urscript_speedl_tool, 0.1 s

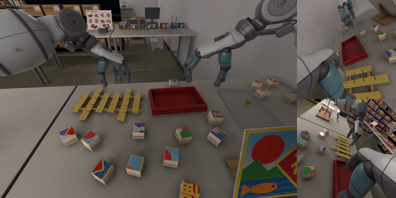R 203 236 403, -1 100 -1, -94 0 34, 78, tips 22 8 153, 30 107 155, 6 107 154. L -143 295 486, 0 100 0, -96 0 -29, 54, tips 22 -5 153, 22 -104 153, 8 -54 93. Base. Camera 429, 0 63 77, 100 0 0

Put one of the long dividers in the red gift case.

speedl(in_tool([0.000, 0.000, 0.000, 0.00, 0.00, 0.00]), a=5) # right
rq_move(129) # right
set_thumb([0.000, 0.020, 0.001]) # right
set_index([0.000, -0.035, 0.000]) # right
set_middle([0.000, -0.035, 0.000]) # right
speedl(in_tool([0.001, -0.062, 0.148, 0.01, -0.02, 0.76]), a=5) # left
rq_move(164) # left
set_thumb([0.001, -0.021, -0.024]) # left
set_index([0.010, 0.032, -0.059]) # left
set_middle([0.000, 0.000, 0.000]) # left
set_base([0.000, 0.000, 0.00])
